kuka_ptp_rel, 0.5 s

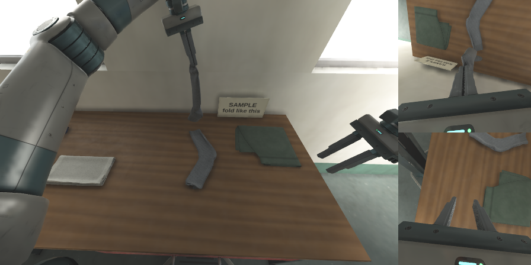R joints 94 89 -90 120 -67 80 -60, 420 -417 1020, 0 42 -91, 100 0 0, 46. L joints 103 12 -74 54 -83 99 -116, 754 46 1212, 7 -23 -97, -30 92 -24, 2. Torso joints 719. Base. Head 2 46. Camera 136 0 1445, 69 3 -72, 4 -100 0

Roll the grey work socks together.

L: GRIP(0.0)
